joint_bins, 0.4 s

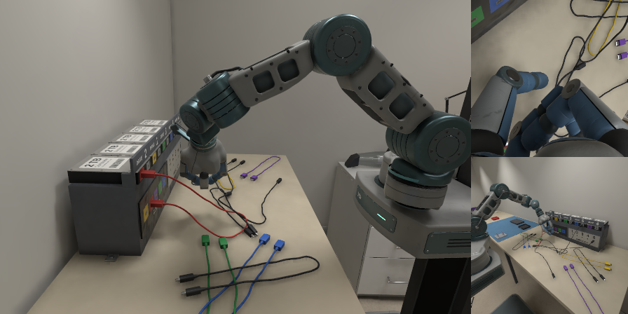R joints -57 59 44 82 48 41 140, 589 -77 111, 0 -56 -83, -100 -2 1, 13, tips 0 -16 157, -23 0 95, 0 16 158, 16 0 125. Torso joints 581. Base. Camera 574 665 434, -9 -94 -33, -100 8 3

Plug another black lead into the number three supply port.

153 114 150 102 142 154 154 20 128 128 128 128 128 128 128 128 128 128 128 128 128 128 128 128
